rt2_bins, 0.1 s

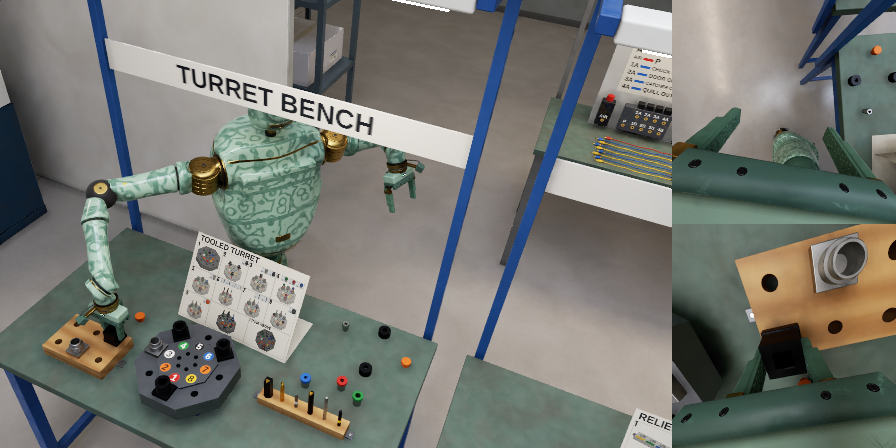R 256 -635 83, -1 -1 -100, -81 -58 1, 44. L 339 366 330, 31 11 -94, 30 -95 -1, 110. Base. Camera 1574 -719 1511, -65 43 -63, 50 86 7

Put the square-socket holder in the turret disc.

0 130 133 144 128 128 128 177 128 128 128 128 128 128 0 128 128 128
